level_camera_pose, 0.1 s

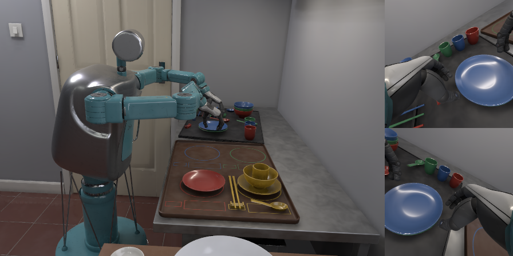R 116 491 1409, 3 96 26, 98 2 -21, 44, tips 15 17 125, 21 76 126, 4 76 125. L 135 491 1575, -3 96 -26, -100 -3 2, 44, tips 15 -17 124, 21 -76 125, 4 -77 125. Base. Camera 553, 1 34 94, 100 -3 0
R529623602503596526598502479044t500500500i500500500m500500500 L534623644497596474400497502044t500500500i500500500m500500500 B500500500

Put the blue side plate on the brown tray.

R529627602503596526598502479044 L534627644497596474400497502044m500501500
